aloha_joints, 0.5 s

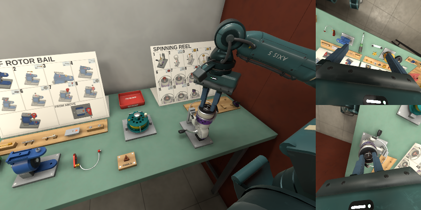R joints 99 83 -79 124 -77 106 -70, 329 -354 171, 0 0 -100, 92 38 0, 24. L joints -9 132 29 92 133 -102 21, 379 365 354, 0 0 -100, 0 100 0, 110. Torso joints 305. Base. Head -29 38. Camera 105 -42 445, 69 -38 -62, -48 -88 0
[-0.158, 2.300, 0.506, 1.598, 2.316, -1.774, 0.358, 1.00, 1.730, 1.452, -1.378, 2.162, -1.351, 1.850, -1.218, 0.22, 0.305, 0.000, 0.000, 0.000, -0.504, 0.667]

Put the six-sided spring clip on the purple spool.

[-0.158, 2.300, 0.506, 1.598, 2.316, -1.774, 0.358, 1.00, 1.725, 1.447, -1.380, 2.163, -1.358, 1.852, -1.205, 0.35, 0.305, 0.000, 0.000, 0.000, -0.503, 0.667]
